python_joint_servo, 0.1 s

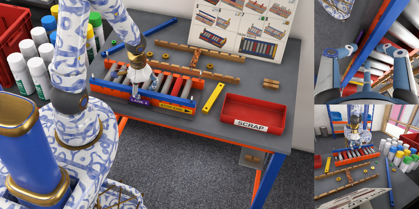R joints 5 14 -17 142 20 20 -44, 344 -103 65, 10 1 -100, 99 5 10, 53, tips 0 -33 146, 28 19 146, -30 20 147. Torso joints 538. Base. Camera -529 -518 1077, 61 25 -75, 36 -93 -1
arm.servo_j([0.096, 0.252, -0.305, 2.483, 0.348, 0.350, -0.762])
arm.gripper.move(0.053)
arm.move_thumb(0.000, -0.033, 0.146)
arm.move_index(0.028, 0.019, 0.146)
arm.move_middle(-0.030, 0.020, 0.147)
torso.move(0.538)
base.move(0.000, 0.000, 0.000)

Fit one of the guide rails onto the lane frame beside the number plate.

arm.servo_j([0.095, 0.248, -0.306, 2.486, 0.346, 0.352, -0.760])
arm.gripper.move(0.059)
arm.move_thumb(0.000, -0.037, 0.146)
arm.move_index(0.033, 0.019, 0.147)
arm.move_middle(-0.033, 0.019, 0.147)
